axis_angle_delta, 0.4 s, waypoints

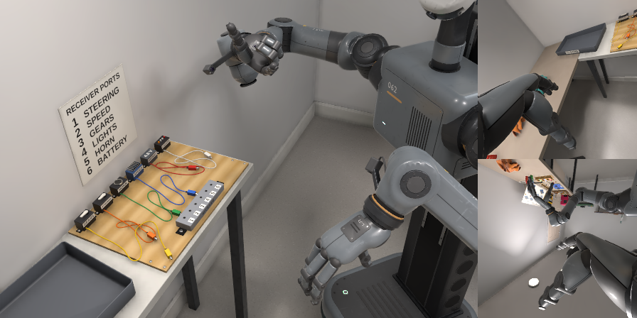R 501 -41 496, 35 58 74, -50 78 -38, 71, tips 17 -13 122, 29 105 124, 6 44 75, -13 40 67. L 511 327 231, 0 0 -100, -100 0 0, 96, tips 17 13 122, 29 -106 123, 6 -107 125, -18 -107 121. Camera 842 789 929, -26 -74 -62, -93 37 -5

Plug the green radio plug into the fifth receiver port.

right position: 8.6 -2.8 -3.6; rotation: 0.16 0.97 -0.17 48.9; gripper: 7.1; thumb: 0.0 0.0 0.0; index: 0.0 0.0 0.0; middle: 0.0 0.0 0.1; ring: 0.0 0.0 0.0
left position: 0.0 0.0 0.0
